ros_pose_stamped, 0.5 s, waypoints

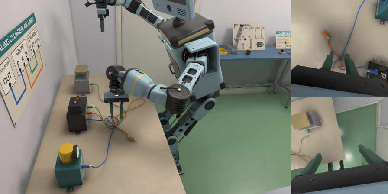R 550 -190 340, 0 -1 -100, 0 -100 1, 110. L 500 409 86, 3 41 -91, 100 -4 1, 32. Base. Camera 536 1170 715, -18 -81 -56, -98 18 6
right_pose: {position: {x: 0.5498, y: -0.1900, z: 0.3398}, orientation: {x: 1.000, y: 0.000, z: 0.000, w: 0.006}}
right_gripper: {position: 0.1100}
left_pose: {position: {x: 0.5002, y: 0.4087, z: 0.0862}, orientation: {x: -0.706, y: -0.676, z: -0.154, w: 0.142}}
left_gripper: {position: 0.0320}
base: {forward: 0.0000, left: 0.0000, turn_left: 0.000}

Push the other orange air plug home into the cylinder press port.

right_pose: {position: {x: 0.5496, y: -0.1898, z: 0.3400}, orientation: {x: 1.000, y: -0.001, z: 0.000, w: -0.001}}
left_pose: {position: {x: 0.4448, y: 0.4713, z: 0.0791}, orientation: {x: -0.405, y: -0.890, z: -0.088, w: 0.191}}
base: {forward: 0.0000, left: 0.0003, turn_left: 0.000}
